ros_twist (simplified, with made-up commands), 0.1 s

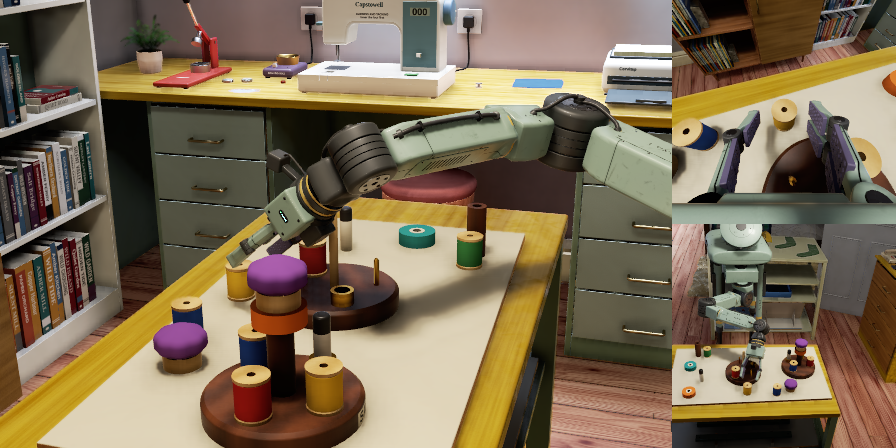R 918 -61 92, 69 -33 -64, -44 -90 0, 61. Base. Camera 562 1062 537, 20 -92 -33, -98 -20 -2

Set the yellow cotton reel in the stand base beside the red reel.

twist: {linear: {x: 0.040, y: -0.017, z: -0.070}, angular: {x: 0.00, y: 0.00, z: 0.00}}
gripper: {position: 0.061}
cmd_vel: {linear: {x: 0.000, y: 0.000}, angular: {z: 0.00}}
